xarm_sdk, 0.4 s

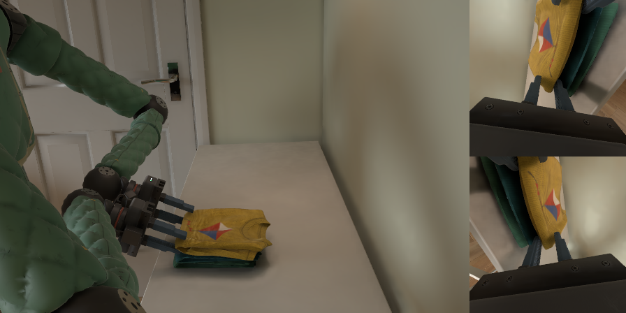R 477 -117 823, 90 -15 -41, 40 -7 91, 27. L 501 3 824, 90 -15 -41, -40 6 -91, 27. Base. Camera 493 -974 1314, 13 93 -34, 99 -15 -5
right.set_servo_cartesian([477.4, -117.4, 823.0, 114.1, -0.2, 80.6])
right.set_gripper_position(206)
left.set_servo_cartesian([500.9, 2.6, 823.6, -114.2, -0.2, -99.5])
left.set_gripper_position(210)
base.move(0.0, 0.0, 0.0)

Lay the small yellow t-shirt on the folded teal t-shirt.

right.set_servo_cartesian([469.2, -116.0, 824.0, 114.1, -0.2, 80.6])
right.set_gripper_position(207)
left.set_servo_cartesian([493.4, 4.3, 825.3, -114.2, -0.3, -99.5])
